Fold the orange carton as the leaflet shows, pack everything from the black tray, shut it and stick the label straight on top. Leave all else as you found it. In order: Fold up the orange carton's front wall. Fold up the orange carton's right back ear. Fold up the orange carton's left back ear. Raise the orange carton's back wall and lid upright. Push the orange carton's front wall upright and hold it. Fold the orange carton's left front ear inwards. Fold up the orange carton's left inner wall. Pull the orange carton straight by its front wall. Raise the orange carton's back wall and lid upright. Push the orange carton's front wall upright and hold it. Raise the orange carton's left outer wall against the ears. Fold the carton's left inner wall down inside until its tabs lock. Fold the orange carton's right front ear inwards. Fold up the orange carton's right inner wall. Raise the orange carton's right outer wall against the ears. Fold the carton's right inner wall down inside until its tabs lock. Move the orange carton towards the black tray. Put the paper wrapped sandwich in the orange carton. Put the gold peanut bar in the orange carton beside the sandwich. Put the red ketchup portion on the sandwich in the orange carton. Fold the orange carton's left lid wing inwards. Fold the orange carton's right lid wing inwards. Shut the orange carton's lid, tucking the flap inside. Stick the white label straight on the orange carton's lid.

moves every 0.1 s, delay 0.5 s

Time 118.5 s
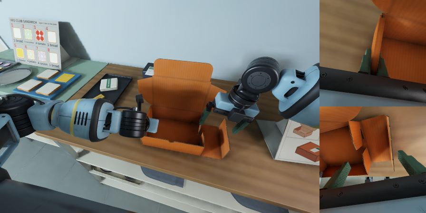C546 R552600320483599501597516480110e618553268 L490618342513577562598501479009e407568306

hold
hold
R501503503
R501507505
R500516504
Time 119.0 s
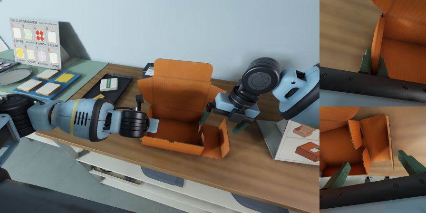C546 R552600319484599501597516481110e619553268 L490618342513577562598501479009e407568306

R498525502
R496528501500500499500
R495527502499500497500
R497528502499500495500
R501531500499500494500
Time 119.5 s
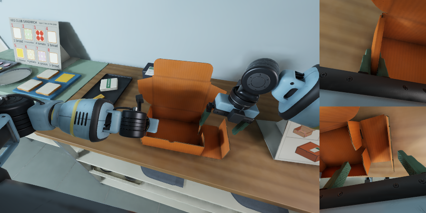C546 R552602320484599501597516480110e618554268 L490618342513577562598501479009e407568306

R502526500499500494500
R502519500499500495500
R502513501
R502510500500500499500
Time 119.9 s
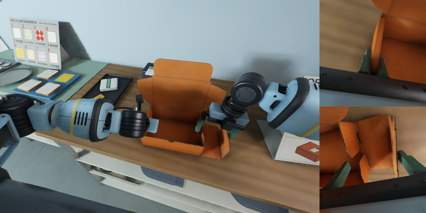C546 R550613321486599500597514480110e616559269 L490618342513577562598501479009e407568306

R501507501500500499500e499499501
hold
R498505504
R494505506
